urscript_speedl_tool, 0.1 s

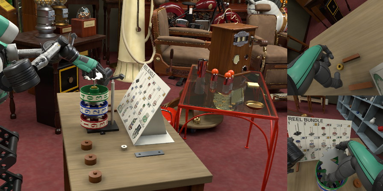R -202 477 1479, 18 89 41, 96 -8 -26, 80, tips 16 -1 125, 24 98 125, 6 90 125, -10 43 56, -22 42 51. L -202 702 1733, 1 100 1, 46 1 -89, 28, tips 16 -17 107, 16 -76 108, 6 -44 74, -10 -40 66, -22 -39 60. Base. Camera 736, 2 35 94, 100 -5 0

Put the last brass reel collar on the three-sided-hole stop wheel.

speedl(in_tool([-0.006, -0.010, 0.016, 0.10, -0.16, 0.04]), a=5) # right
rq_move(82) # right
set_thumb([0.000, 0.000, 0.000]) # right
set_index([0.000, 0.000, 0.000]) # right
set_middle([0.000, 0.000, 0.000]) # right
set_ring([0.000, 0.000, 0.000]) # right
set_little([0.000, 0.000, 0.000]) # right
speedl(in_tool([0.000, 0.000, 0.000, 0.00, 0.00, 0.00]), a=5) # left
rq_move(180) # left
set_thumb([0.000, 0.000, 0.000]) # left
set_index([0.000, 0.000, 0.000]) # left
set_middle([0.000, 0.000, 0.000]) # left
set_ring([0.000, 0.000, 0.000]) # left
set_little([0.000, 0.000, 0.000]) # left
set_base([0.000, 0.000, 0.00])
